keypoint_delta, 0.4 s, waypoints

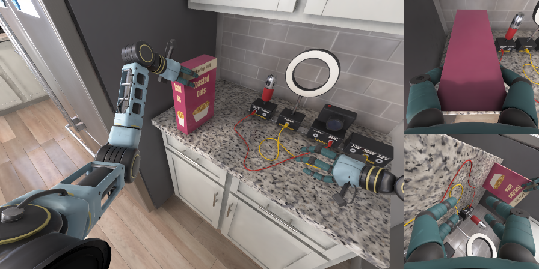R 319 416 326, -50 48 72, -64 -77 7, 49, tips 19 -33 131, 19 33 131, -19 33 131, -19 -33 131. L -63 295 642, 53 58 62, 76 0 -65, 63, tips 19 40 131, 19 -40 131, -19 -40 131, -19 40 131. Base. Camera 554, 0 68 73, 100 0 0

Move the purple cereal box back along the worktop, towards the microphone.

R500500500499499500500499499t500500500i500500500m500500500r500500500 L505473488494490516517489496t500483498i500527495m500524496r500476496 B500500500
